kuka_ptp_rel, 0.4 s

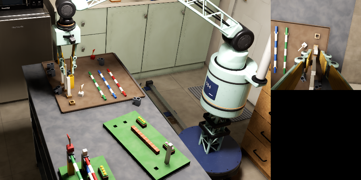R joints 6 53 60 0 68 -95, 1020 -107 186, 0 0 -100, 100 -2 0, 30. Torso joints 155. Base. Camera 1380 1344 1122, -38 -72 -58, -91 41 9

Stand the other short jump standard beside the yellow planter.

PTP_REL {A1 0.02, A2 0.40, A3 0.42, A4 0.00, A5 -0.80, A6 -0.02}
